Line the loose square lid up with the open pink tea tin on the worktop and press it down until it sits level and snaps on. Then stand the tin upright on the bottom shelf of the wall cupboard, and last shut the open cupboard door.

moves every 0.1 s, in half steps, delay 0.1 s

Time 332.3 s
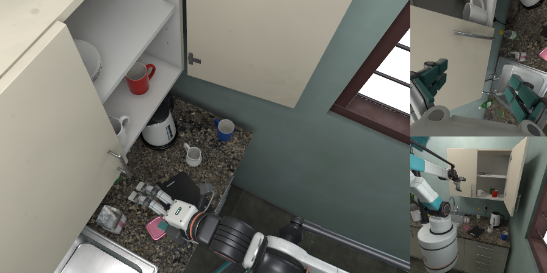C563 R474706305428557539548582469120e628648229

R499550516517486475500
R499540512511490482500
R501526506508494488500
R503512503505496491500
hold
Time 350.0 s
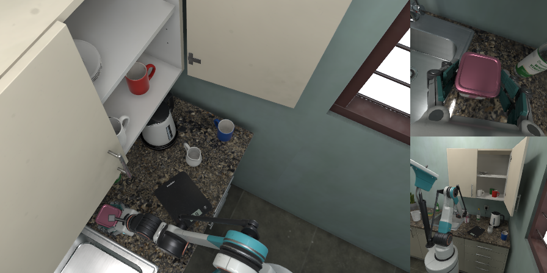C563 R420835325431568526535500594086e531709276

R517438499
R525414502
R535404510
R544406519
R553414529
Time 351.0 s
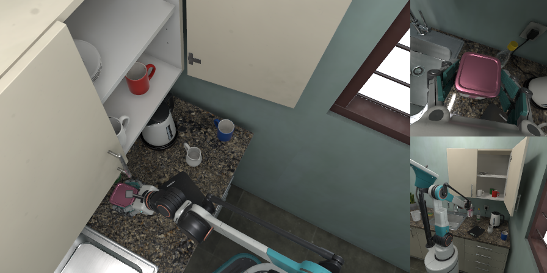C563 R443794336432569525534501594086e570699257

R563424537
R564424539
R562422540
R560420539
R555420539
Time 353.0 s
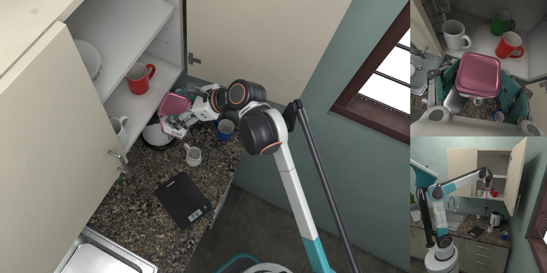C563 R487710378431568524533501594086e572699254

hold
hold
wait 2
R502496495
hold
hold
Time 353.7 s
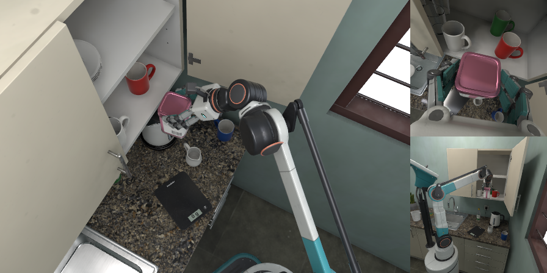C563 R487710378431568524534500594086e572699254

hold
R493500503
R478504510
R457508522
R443510530
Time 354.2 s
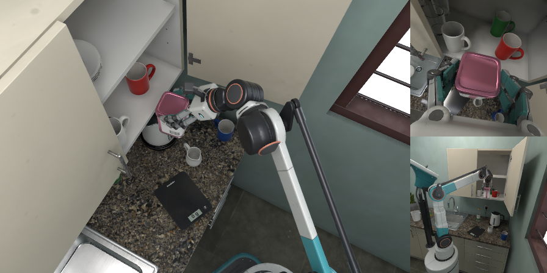C563 R485711379431568524534500594086e571699256

R435510532
R435508532
R440504528
R445502525
R447500524
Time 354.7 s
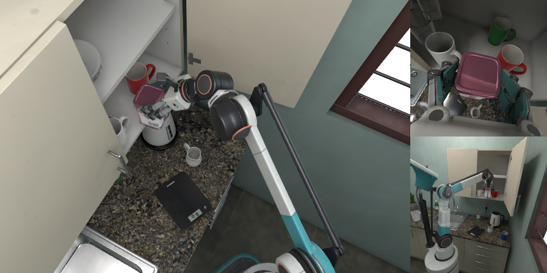C563 R467715388431569524534500594086e565700269

R449500523
R457506522
R468510517
R484512508
R498512501
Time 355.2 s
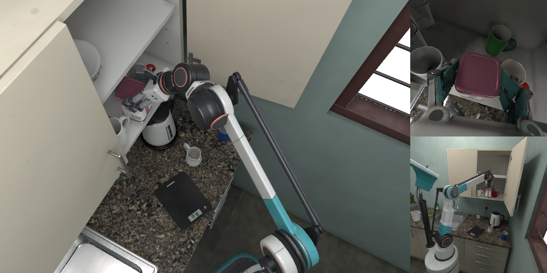C563 R453717395431568524534500594086e558703279

hold
R504504498
hold
hold
R500506500499500498512
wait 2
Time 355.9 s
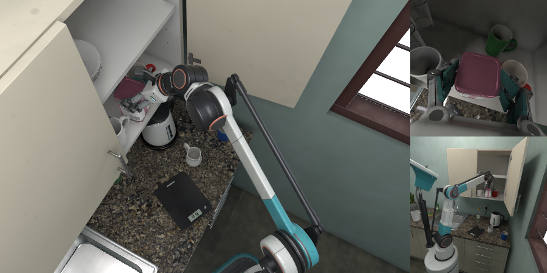C563 R453718395431568525534500594086e557703279

hold
hold
R506494495
R512490492
R524486489
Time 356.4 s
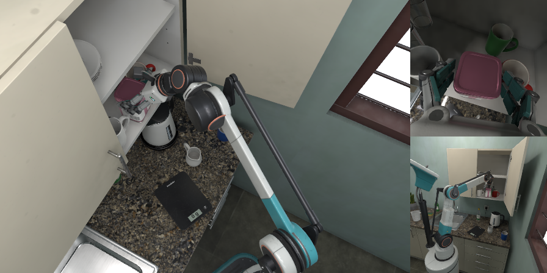C563 R452719395431568524534500594098e557703279

R545482479
R570480466
R586478458
R590480456
R574484464
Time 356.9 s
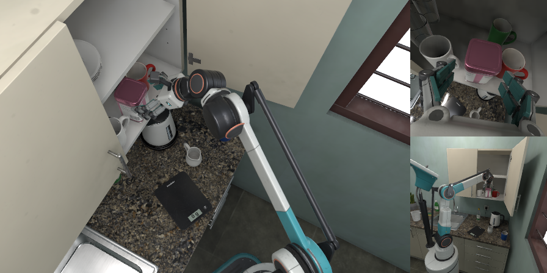C563 R467715388431568525534500594098e565700268

R549490477
R527494487
hold
hold
hold
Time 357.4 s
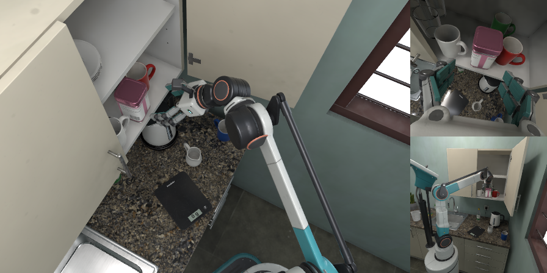C563 R478713382431568524534500594098e569699260

R516494497
R536488497501500502500
R566480496503502503500
R589476497
R601472495501504502500
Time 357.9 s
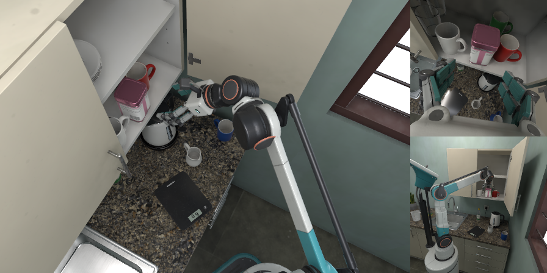C563 R486711382431567526534500594098e571699257

R605472498502504504500
R607472497502504504500
R606472496
R606472496501504502500
R606472496501504502500
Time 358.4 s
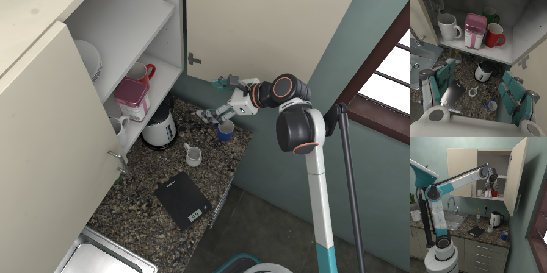C563 R511704381430565528537500593098e572699250

R606472496501504502500
R607472497501504502500
R607472497502504504500
R606472496
R606472496501504502500
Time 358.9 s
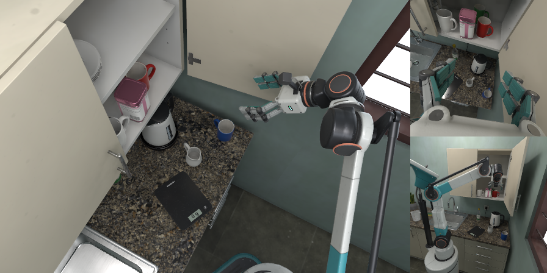C563 R544696381429562532540500591098e570699251

R607472497501504502500
R606472496501502502500
R605472498502502504500
R603474508502504504500
R597476519501504502500
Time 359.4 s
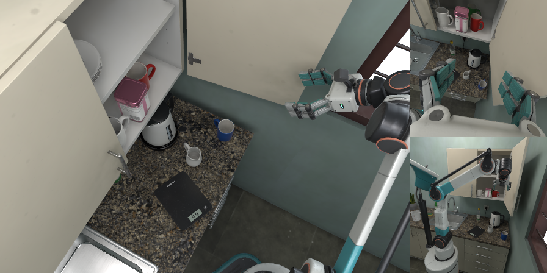C563 R570689380428560534543500591098e573699260

R581482542
R560490563
R527494573
R494498569
R462498551
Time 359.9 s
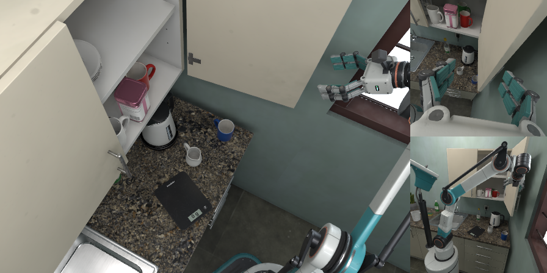C563 R592685394428559536544500590098e585703281

R441496529
R435494512
R442496498
R463498477501498502500
R479496455501492502500
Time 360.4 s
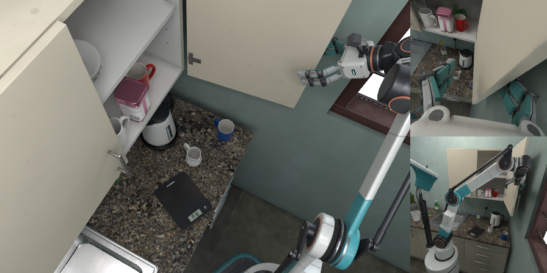C563 R578685402428559536544500590098e583704285

R484496431502480499500
R479496411500470500500
R471496403500464500500
R461498401500462500500
R451498403500464500500
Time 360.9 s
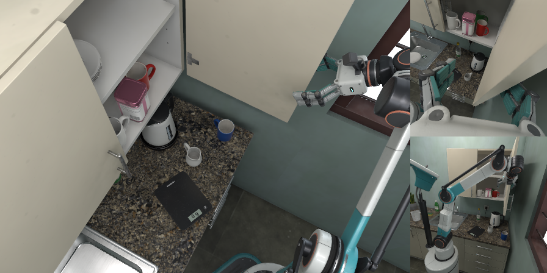C563 R572685386422559523528500596098e579701274

R441498404500464500500
R431496408497466499500
R426496415497472499500
R419496425500476500500
R412498433500482500500
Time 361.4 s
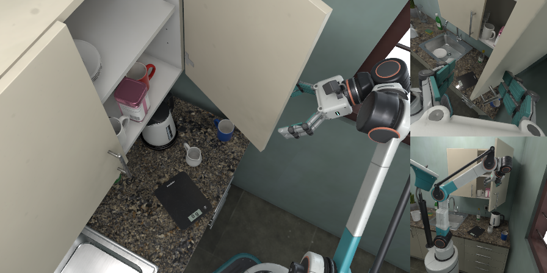C563 R554685360419559495494500600098e573699261

R406498440500486500500
R403496448500490500500
R400496455
R399496463
R397496468
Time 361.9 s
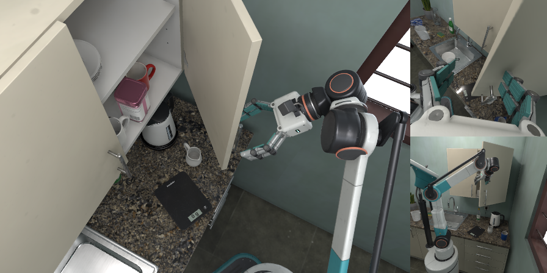C563 R528685345421559486482500598098e571699248

R396496475
R396496484501502502500
R393496492501504502500
R392496499501506502500
R392496505499508503500
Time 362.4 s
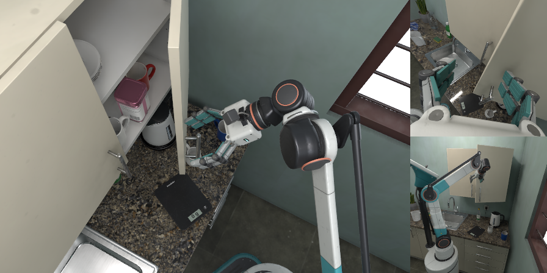C563 R499685339421560486483500599098e574700245

R395496511499510503500
R397496516501510502500
R408496520501512502500
R420496521501512502500
R442496518501510502500
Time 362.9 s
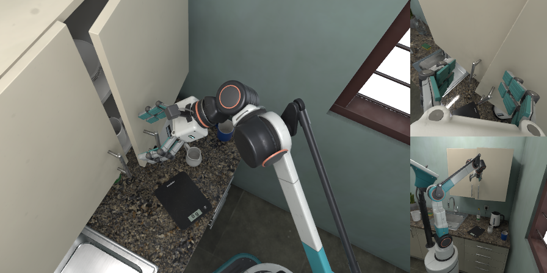C563 R470685343420560493491500600098e572699254

R463496515501508502500
R476496511501506502500
R484496508
hold
hold
